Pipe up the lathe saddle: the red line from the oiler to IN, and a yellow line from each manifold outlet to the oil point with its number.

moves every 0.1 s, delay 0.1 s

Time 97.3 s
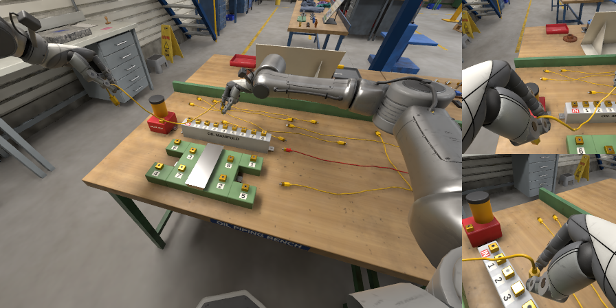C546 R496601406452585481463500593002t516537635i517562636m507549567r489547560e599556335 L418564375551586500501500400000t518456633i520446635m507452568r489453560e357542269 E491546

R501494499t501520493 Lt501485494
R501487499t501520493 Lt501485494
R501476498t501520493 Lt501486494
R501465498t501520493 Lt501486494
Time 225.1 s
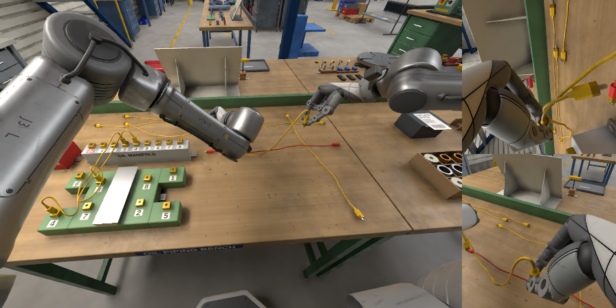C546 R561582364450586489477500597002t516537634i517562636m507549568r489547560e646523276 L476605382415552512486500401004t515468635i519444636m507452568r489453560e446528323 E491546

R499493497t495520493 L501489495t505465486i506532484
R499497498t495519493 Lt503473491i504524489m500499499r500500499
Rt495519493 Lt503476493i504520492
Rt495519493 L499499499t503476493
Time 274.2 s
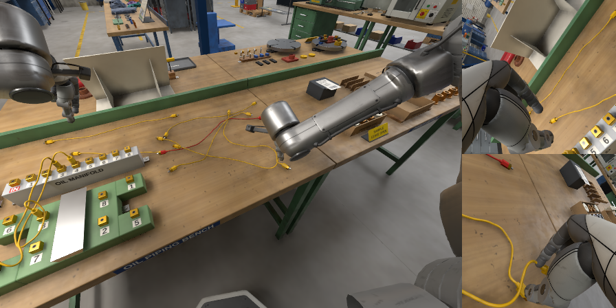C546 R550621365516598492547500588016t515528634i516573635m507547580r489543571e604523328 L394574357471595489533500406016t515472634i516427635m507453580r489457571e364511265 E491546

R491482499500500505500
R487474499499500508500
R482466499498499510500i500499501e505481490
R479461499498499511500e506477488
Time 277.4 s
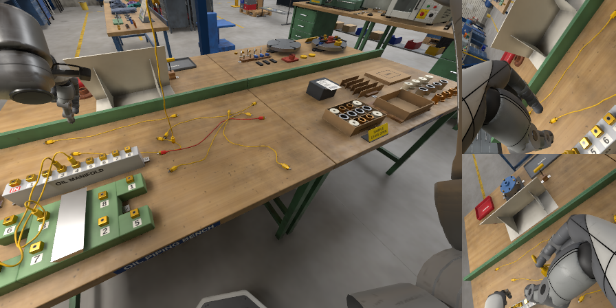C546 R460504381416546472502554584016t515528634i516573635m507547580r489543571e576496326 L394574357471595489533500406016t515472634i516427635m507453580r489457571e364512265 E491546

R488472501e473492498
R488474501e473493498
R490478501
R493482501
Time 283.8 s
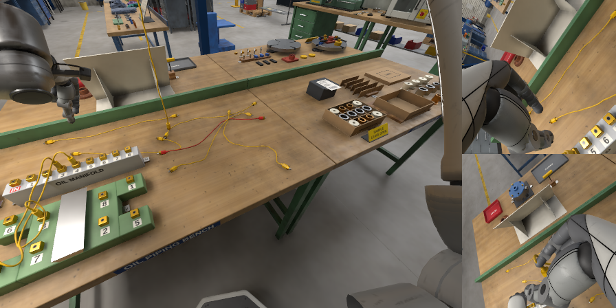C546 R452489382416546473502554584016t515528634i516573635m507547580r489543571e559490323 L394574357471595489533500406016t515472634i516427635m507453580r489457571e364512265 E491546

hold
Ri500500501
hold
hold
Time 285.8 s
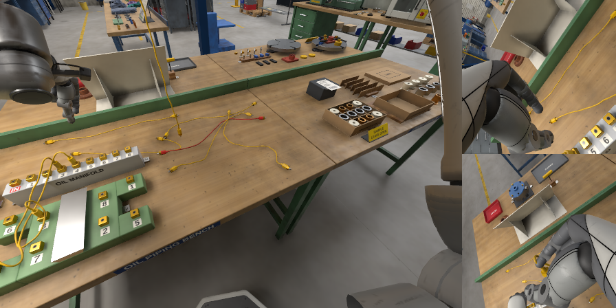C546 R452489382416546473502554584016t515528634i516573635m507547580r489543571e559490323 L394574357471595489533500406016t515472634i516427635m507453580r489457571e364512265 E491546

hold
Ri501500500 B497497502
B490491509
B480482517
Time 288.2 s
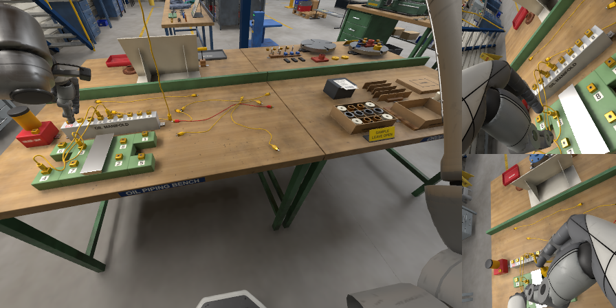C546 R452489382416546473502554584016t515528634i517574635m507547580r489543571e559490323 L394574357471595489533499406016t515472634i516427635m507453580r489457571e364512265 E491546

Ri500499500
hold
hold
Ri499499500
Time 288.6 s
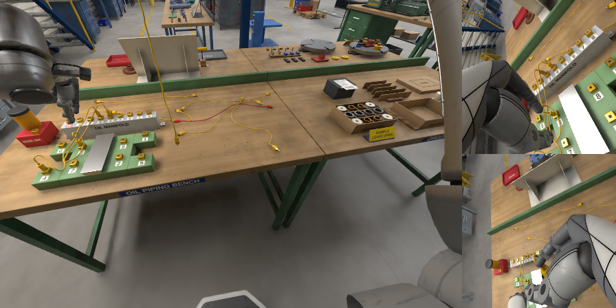C546 R452488382416546473502554584016t515528634i517574636m507547580r489543571e559490323 L394574357471595489533500406016t515472634i516427635m507453580r489457571e364512266 E491546

hold
hold
Ri500498499
hold
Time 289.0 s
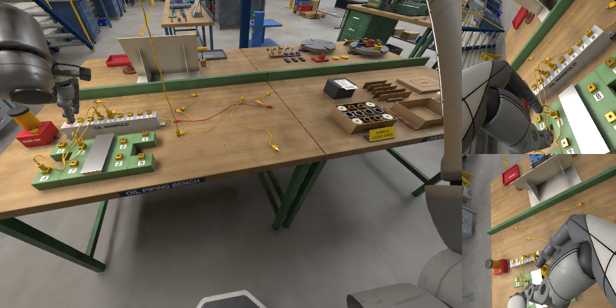C546 R452489382416546473502554584016t515528634i516574636m507547580r489543571e559490323 L394574357471595489533499406016t515472634i516427635m507453580r489457571e364512265 E491546

hold
R503502498
R504505498
R506511499i500501500
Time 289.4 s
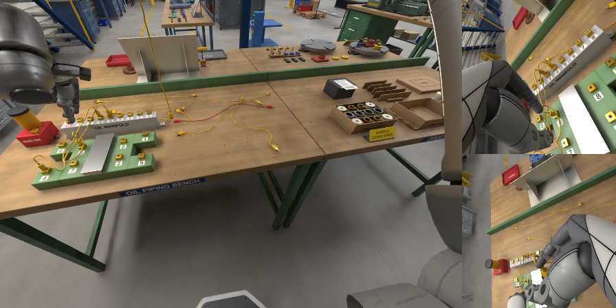C546 R452489382416546473502554584015t515528634i516572635m507547580r489543571e560490323 L394574357471595489533500406016t515472634i516427635m507453580r489457571e364512265 E491546

R508515499
R510519499
R511522498
R513525499
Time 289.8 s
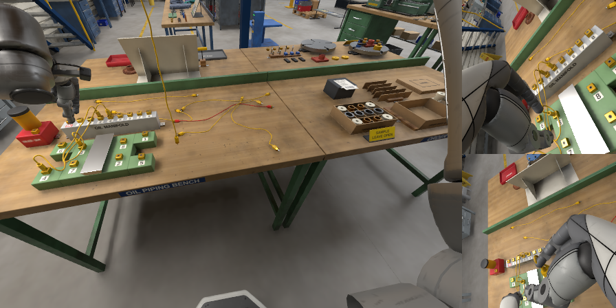C546 R455497382415546473502554584016t515528634i516573635m507547580r489543571e566492325 L394574357471595489533499406016t515472634i516427635m507453580r489457571e364512265 E491546

R516526499499500499500
R522526501499501498500e520508502
R528524502500501496500i500500501e521505499
R535522503499502494500
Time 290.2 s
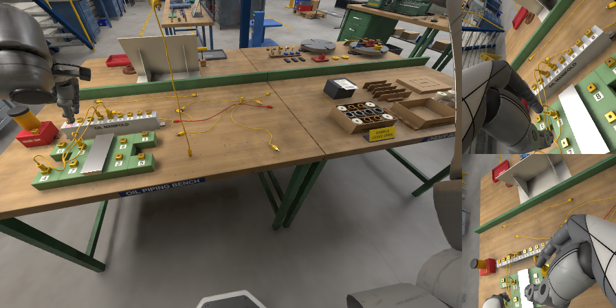C546 R462509383416547473504554584016t515528634i516573635m507547580r489543571e575496326 L394574357471595489533499406016t515472634i516427635m507453580r489457571e364512265 E491546

R540521505499502492500
R543521507499502491500
R545520507499502491500i500499499
R545520507499502491500e519504495
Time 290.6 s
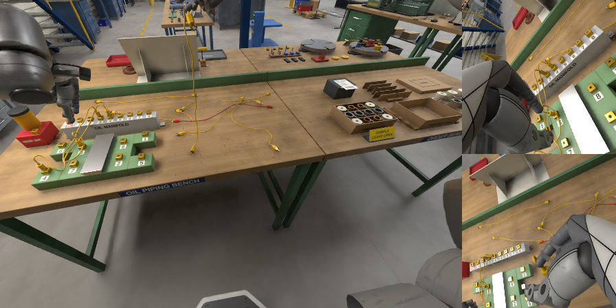C546 R479519386421556475513554583016t515528634i516574636m507547580r489543571e586498325 L394574357471595489533500406016t515472634i516427635m507453580r489457571e364512265 E491546

R545520506499502491500e517503495
R543519506499503491500e516504496
R541519506499503491500e514505497 L502499499
R541521506498502491500e513506497 L505501501500500502500
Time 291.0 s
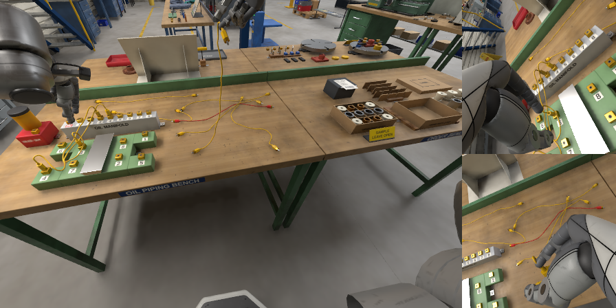C546 R499528389428566478523553581016t515528634i516573635m507547580r489543571e595500322 L394574357471595489533500406016t515472634i516427635m507453580r489457571e364512265 E491546

R542523507498502491500 L509504504499501504500
R541526507499503490500 L518507508498502507500
R539528507499503490500 L527511512498502509500
R538531506499502490500 L534515516497502512500
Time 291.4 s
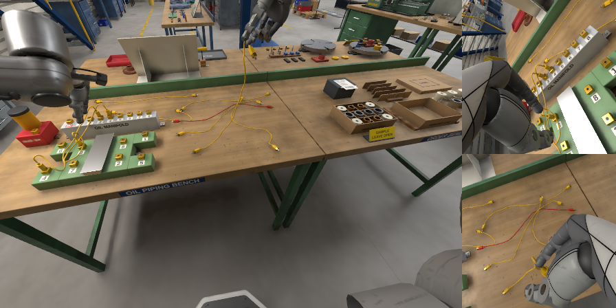C546 R516539393437575479534551579016t515528634i516573635m507547580r489543571e603503320 L399576360464592488531500405016t515472634i516427635m507453580r489457571e367511271 E491546

R536533506499502491500 L540519520496503515500e541501556
R535534506499503491500 L544521521496504517500e549503557
R535534505499503490500 L544521521496504517500e553508554
R535534505499503490500 L544521521496504517500e557513551
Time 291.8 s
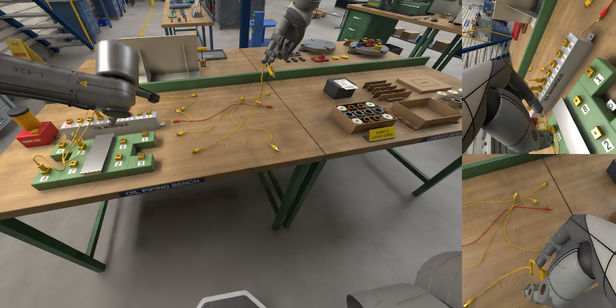C546 R532554396447582479543547577016t515528634i516573635m507547580r489543571e608507318 L415585368444581485527501404016t515472634i516427635m507453580r489457571e383512293 E491546

R533532505499502491500 L543521520497504517500e559517546
R531532504499502491500 L541520519497504515500e557519538
R529530504500503491500 L537519518497504514500e555521531
R525525503500502493500 L532516515497503513500e550520524
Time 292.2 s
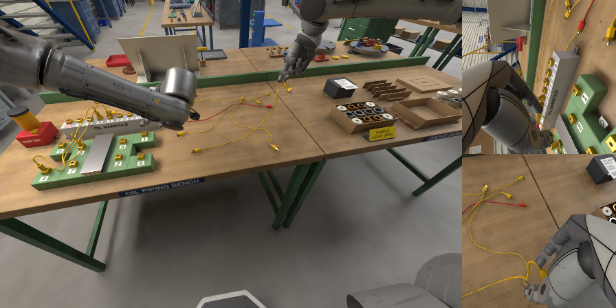C546 R547569398458588480552542574016t515528634i516573635m507547580r489543571e611511318 L433593377425564484522501402016t515472634i516427635m507453580r489457571e407518312 E491546

R520520503499502494500 L526514512498503510500e542519518
R514514501499501495500 L518509508499502507500
R507509500500501497500 L510506504499502504500
R502503499 L504502501500501502500
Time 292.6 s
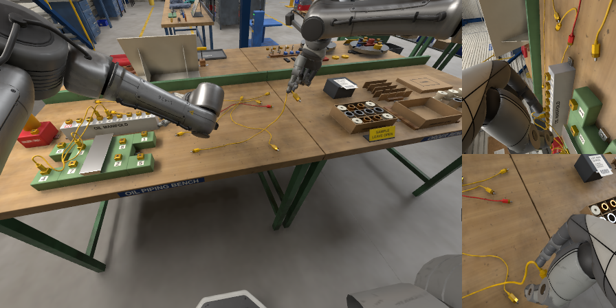C546 R555578400464591479557539573016t515528634i516573635m507547580r489543571e613514318 L442598383416552484519500402016t515472634i516427635m507453580r489457571e425525320 E491546

hold
hold
hold
hold
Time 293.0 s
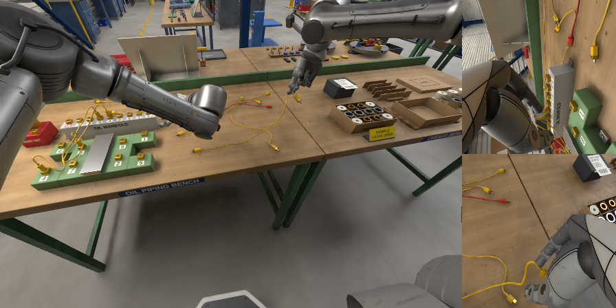C546 R556579400465591480557538572016t515528634i516573635m507547580r489543571e613515318 L443598383415551485518500402016t515472634i516427635m507453580r489457571e427526321 E491546

R498498499 L499500500
R497498499 L498500500
hold
hold
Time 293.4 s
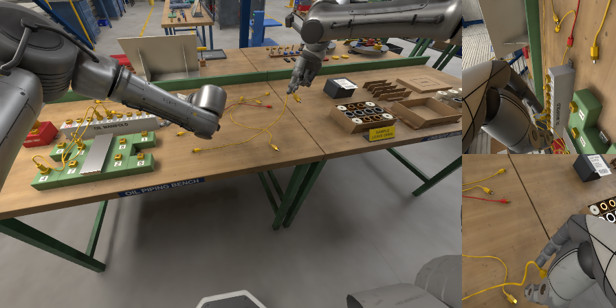C546 R556578400465591480557538572016t515528634i516573635m507547580r489543571e613515318 L443599384416551485518500402016t515472634i516427635m507453580r489457571e427526321 E491546

hold
R499503499 L504503499
R499510500e495502505 L511507499500498500500
R498520502 L521514499500496500500
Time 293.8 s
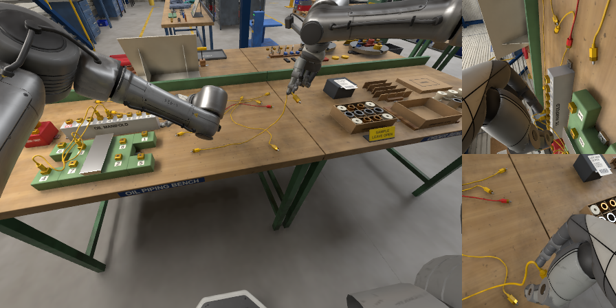C546 R556580401465591480557538572016t515528634i516573635m507547580r489543571e613515319 L445600384416551484518500402016t515472634i516427635m507453580r489457571e428527321 E491546

R498528503 L530520500500496500500
R499534504 L535525501500495500500
R499535504 L537526501500494500500
R498534503 L536525500500494500500e544531501
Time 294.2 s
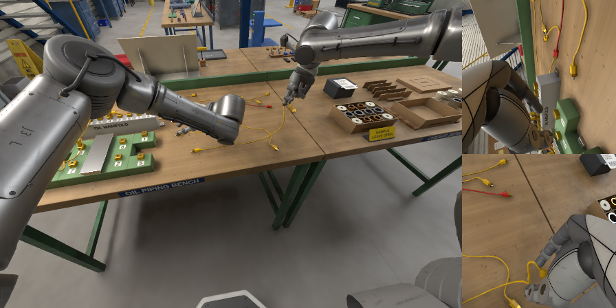C546 R555593402465591480557538572016t515528634i516573635m507547580r489543571e612519321 L458609384417551478526500403016t515472634i516427635m507453580r489457571e440536324 E491546

R498531503 L533522499500495500500
R498522502 L523516499501497500500
R498513500 L514509499501499499500
R498505499 L505504498
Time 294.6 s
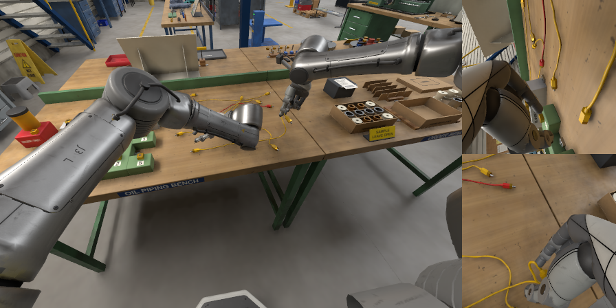C546 R554605404465591480557538572016t515528634i516573635m507547580r489543571e610526324 L470618384419551472533500405016t515472634i516427635m507453580r489457571e456548324 E491546

L501501498500500500500
hold
hold
L497506496t500498500i500501500
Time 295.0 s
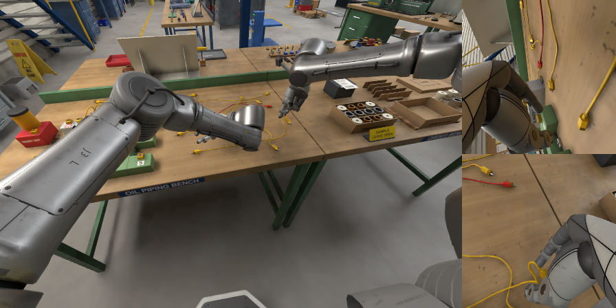C546 R554606404465591480557538572016t515528634i516573635m507547580r489543571e610526325 L472619384419551472533500406016t515472634i516427635m507453580r489457571e459550324 E491546

L494514493500499499500t500497499
L493522490t501488497i501510498m500500498r500499499
L493526490501499500500t500499500i500502500m499500500r500500501
L495525492t500495499i501505499r500499500
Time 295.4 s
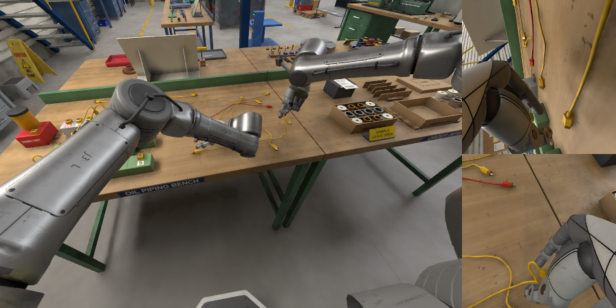C546 R554606404465591480557538572016t515528634i516573635m507547580r489543571e610526325 L470626382419552471534500406006t516465633i517432634m507453579r489456570e457553324 E491546

L498520496500499500500t501487496i502513496m500500498r500500497e507517497
L500513498t499504501i499497501m500500501r500500501e508512497
L500508498r500500501e506509498
L499506498t498510502i498491502r500500502
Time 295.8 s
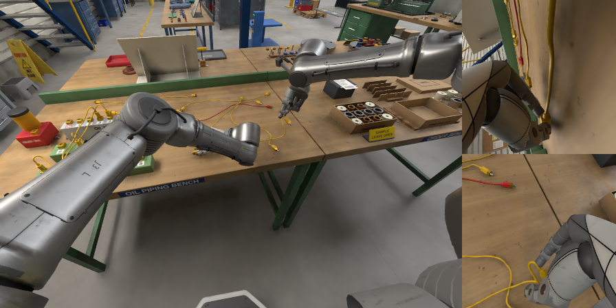C546 R554606404465591480557538572016t515528634i516573635m507547580r489543571e610527325 L469634381420551470535500406005t516464633i517433635m507453579r489457570e458560324 E491546

L498502499t499505501i499495501
Lt499505501
Lt499505501
Lt500501501i500501500
R499499499 Lt501497501i501505500
hold
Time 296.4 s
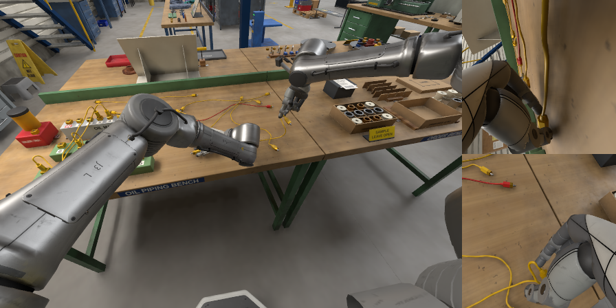C546 R554606405465591480557538572016t515528634i516573635m507547580r489543571e610527325 L469634381419551470535500406011t516468634i516429636m507453580r489456571e459560324 E491546

Lt501495500i501506500
Lt501494500i501507500
Lt501493499i501508499
Lt501492499i501509499
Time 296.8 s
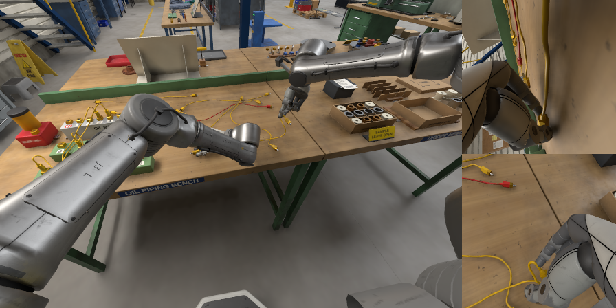C546 R554606405465591480557538572016t515528634i516573635m507547580r489543571e610527325 L469634381419551470535500406007t516466635i516433637m506453580r489456571e459560324 E491546

Lt501491499i501509499
Lt501491497i501509497
Lt502480493i503518493m500500497r500500497
Lt503470488i505527487
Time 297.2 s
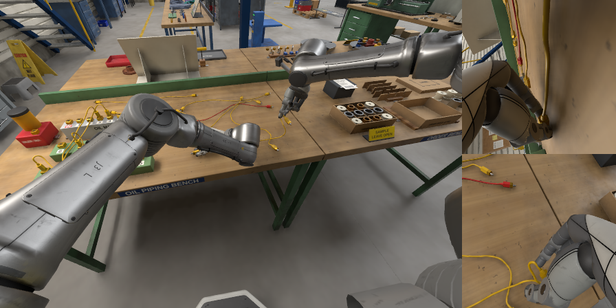C546 R554606405465591480557538572016t515528634i516573635m507547580r489543571e610527325 L469634381419551470535500406004t516465636i517436637m506453580r489456571e459560324 E491546

Lt504468487i506529486m500500496r500500497
Lt504468487i506529486m500500497r500500497
L499503498t504469487m500500497r500500497
Lt504469487m500500497r500500497
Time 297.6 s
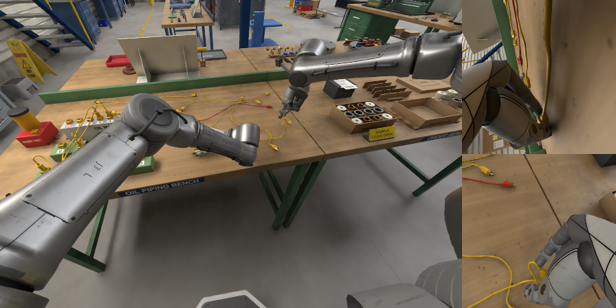C546 R554606405465591480557538572016t515528634i516573635m507547580r489543571e610527325 L469634381419551470535501406002t516463635i517438636m507453576r489456567e459560324 E491546

Lt504469487m500500497r500499497
Lt504469487m500500497r500499497
Lt504465484i506532484m500500497r500499497
L499501498t505461481i507535481m500500497
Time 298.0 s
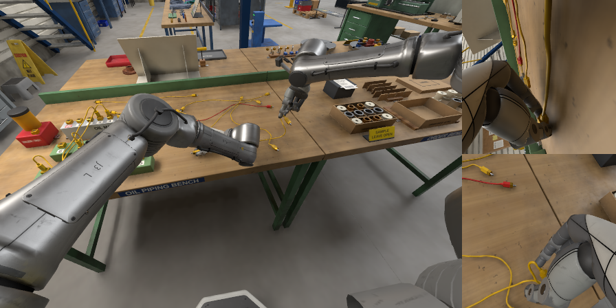C546 R554606405465591480557538572016t515528634i516573635m507547580r489543571e610527325 L469634381419551470535500406002t516463635i517438636m507452573r489455563e459560324 E491546

L499498498t505461481i508536480m500500497r500499498
L499492498t505461481m500499497
R499499498 L498485499t505461481r500498499
R500502498 L494482498500501500500t504468486i506530485m500499498
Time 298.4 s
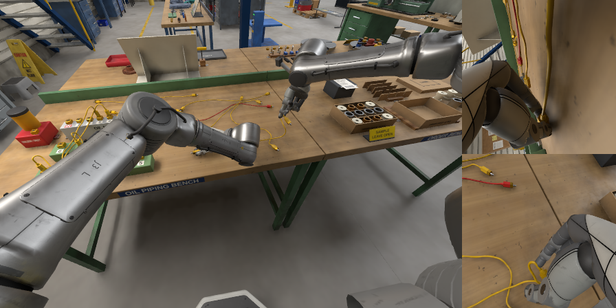C546 R554606404465591480557538572016t515528634i516573635m507547580r489543571e610527325 L469633380420551470535500406001t516462635i517438636m507452569r489454561e458559324 E491546

R501507498e496503504 L490482498500502500500t502476491i504523491r500499499
R502514499 L484487500500503500500t502480493i503518493
R503519500 L479494501500503500500t502480493
R504524500 L475500501500504500500t502480493
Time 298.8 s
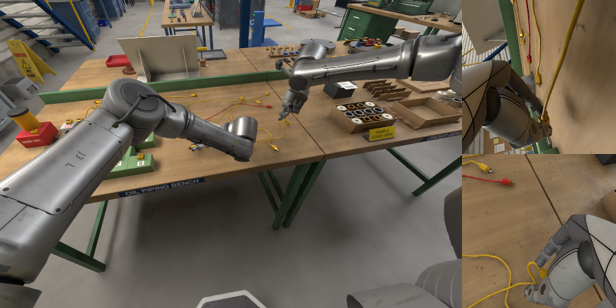C546 R555610405465591480557538573016t515528634i516573635m507547580r489543571e610528325 L465627381419551473532500405002t516462635i520437636m507451567r489453560e452553325 E491546

R504524500 L474502501500505499500t502480493e477493502
R504522499 L475502500500504500500t502480493r500500501e480494501
R503518499 L479502500500503500500t502480493m500500501e484498500
R503514499 L485502499500503500500t502480493e488500500
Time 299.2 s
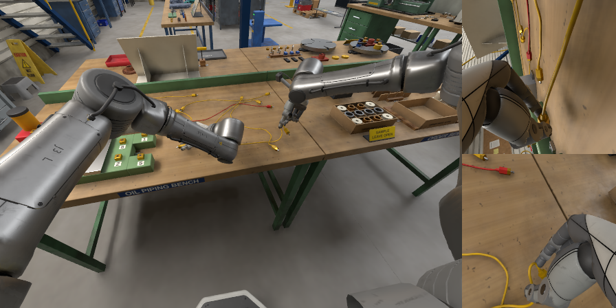C546 R557620405465591480557538572016t515528634i516573635m507547580r489543571e610533326 L455627382417552478525500403002t516462635i517437636m507451567r489453560e442549325 E491546

R501508499 L491501499t502480493e493501500
R500503499 L495499499t502480494e498501500
Lt502480494e502502500
Lt502480493
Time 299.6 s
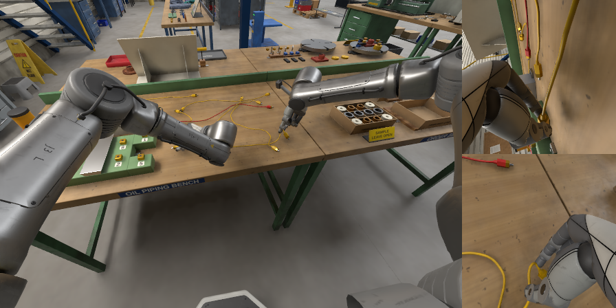C546 R558625405465591480557538572016t515528634i516573635m507547580r489543571e610536327 L450629382417552481523500403002t516463635i517437636m507451568r489453560e438549325 E491546

Lt502480493
Lt502480493
Lt502480493
Lt502480493
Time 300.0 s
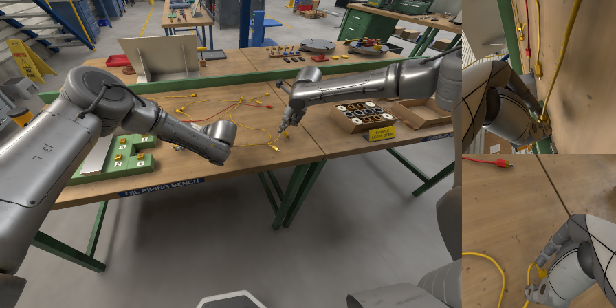C546 R558625405465591480557538572016t515528634i516573635m507547580r489543571e610535327 L450628382417552480523500403002t516462635i517437636m507451568r489453560e438548325 E491546

R502499499 Lt502480493
R504499500 Lt502480493
R505499500 Lt502480493
R505499500 Lt502480493
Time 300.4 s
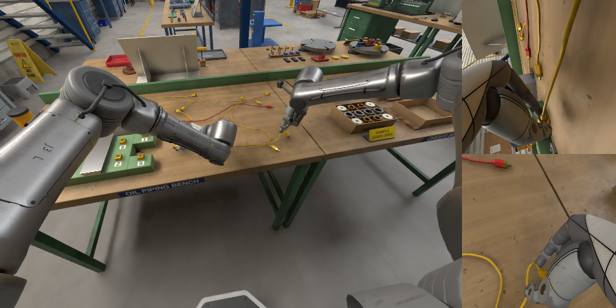C546 R560625406465591480557538572016t515528634i516573635m507547580r489543571e611536327 L450628382417552480523500403002t516462635i517437636m507451568r489453560e438548325 E491546

R505499500 Lt502480493
R504499500 Lt502480493
R504499499 Lt502480493
R504499499 Lt502480493
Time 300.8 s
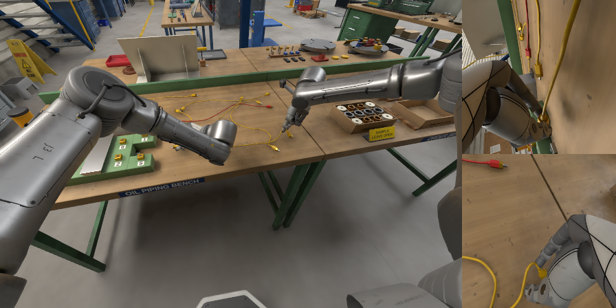C546 R562625406465591480557538572016t515528634i516573635m507547580r489543571e612536326 L450628382417552480523500403002t516462635i517437636m507451568r489453560e438548325 E491546

R504499500 Lt502480493
R503499500 Lt502480493
R503499499 Lt502480493
R503499499 Lt502480493
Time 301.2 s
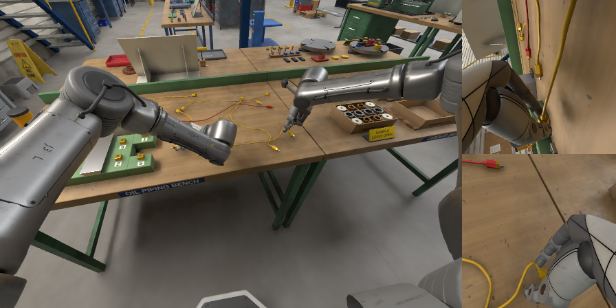C546 R564625406465591480557538572016t515528634i516573635m507547580r489543571e612536326 L450628382417552480523500403002t516462635i517437636m507451568r489453560e438548325 E491546

R503499500 Lt502480493
R503499500 Lt502480493
R503499499 Lt502480493
R503499499 Lt502480493
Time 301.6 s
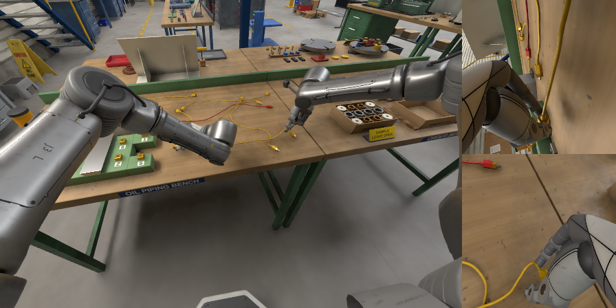C546 R565625407465591480557538572016t515528634i516573635m507547580r489543571e613536326 L450628382417552480523500403002t516462635i517437636m507451568r489453560e438548325 E491546

R503499499 Lt502480493
R503499500 Lt502480493
R503499500 Lt502480493
R503499499 Lt502480493
